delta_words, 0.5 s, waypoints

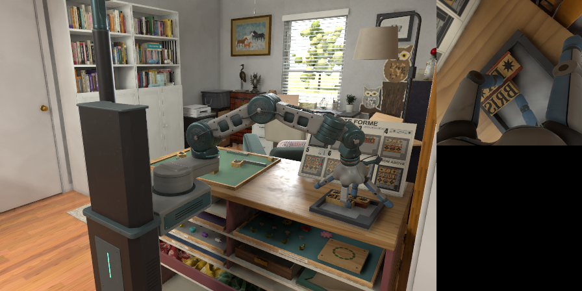R 467 461 990, 22 94 26, -61 34 -71, 42, tips 0 -30 158, 124 0 139, 0 31 158, -124 0 139. Base. Camera 500, 0 26 97, 100 1 0

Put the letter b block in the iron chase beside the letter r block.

R left 4 up 21 near 3 close 1t500501500i500500500m500500500r500500500 B500500500
